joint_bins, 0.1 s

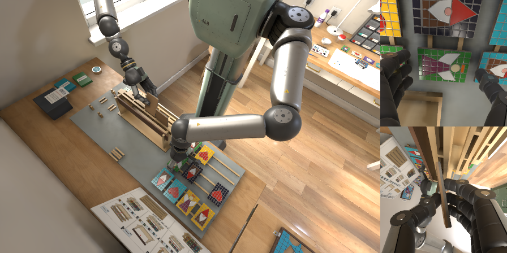R joints 82 68 -105 126 -26 6 -47, 444 -91 1086, 16 77 -62, -96 -3 -29, 1, tips 0 -10 144, 23 8 146, 0 8 147, -23 9 146. L joints 80 28 -106 89 -69 -8 -31, 517 146 917, -1 0 -100, 100 -2 -1, 96, tips 0 58 145, 23 -56 147, 0 -56 147, -23 -56 146. Torso joints 884. Base. Camera 776 296 1742, -45 -23 -86, -60 79 11

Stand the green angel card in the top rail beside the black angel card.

128 126 128 127 127 129 128 0 128 128 128 128 128 128 128 128 128 128 128 128 127 128 128 127 129 128 127 194 128 128 128 128 128 128 128 128 128 128 128 128 128 128 128 128
